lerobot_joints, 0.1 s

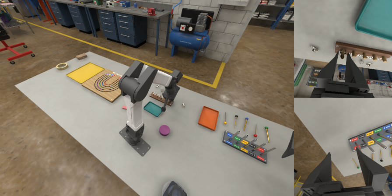R joints 0 22 76 79 89 1, 398 -296 127, 5 2 -100, 3 100 3, 75. L joints -1 3 124 23 94 7, 410 312 34, 49 8 -87, -16 99 0, 25. Camera -101 54 646, 51 46 -73, 68 -74 0
{"right_j1.pos": -0.3, "right_j2.pos": 21.9, "right_j3.pos": 76.4, "right_j4.pos": 78.8, "right_j5.pos": 88.6, "right_j6.pos": 1.3, "right_grip.pos": 100, "left_j1.pos": -0.7, "left_j2.pos": 3.5, "left_j3.pos": 123.8, "left_j4.pos": 23.1, "left_j5.pos": 94.4, "left_j6.pos": 7.4, "left_grip.pos": 34}

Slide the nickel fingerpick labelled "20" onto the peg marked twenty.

{"right_j1.pos": -0.3, "right_j2.pos": 21.9, "right_j3.pos": 76.4, "right_j4.pos": 78.8, "right_j5.pos": 88.6, "right_j6.pos": 1.3, "right_grip.pos": 100, "left_j1.pos": 0.4, "left_j2.pos": 1.6, "left_j3.pos": 120.7, "left_j4.pos": 27.3, "left_j5.pos": 96.4, "left_j6.pos": 10.0, "left_grip.pos": 34}
